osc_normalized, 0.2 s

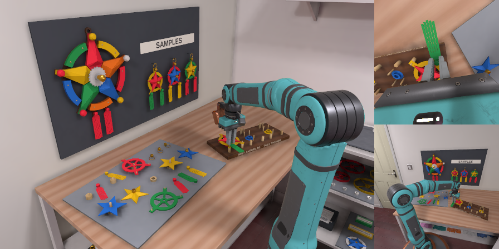R 349 -380 79, 0 0 -100, 58 81 0, 13. Camera 85 719 708, 36 -82 -44, -92 -39 -1

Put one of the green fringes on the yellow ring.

[0.008, 0.001, -0.023, 0.000, 0.000, 0.000, 0.84]
